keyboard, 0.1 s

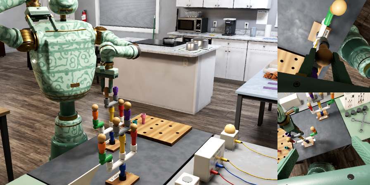R -461 141 1498, 47 78 -41, -65 0 -76, 110. L -167 456 1506, -4 100 0, -92 -4 40, 32. Base. Camera 781, 0 30 95, 100 -1 0

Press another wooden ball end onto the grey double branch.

L> f3 x10
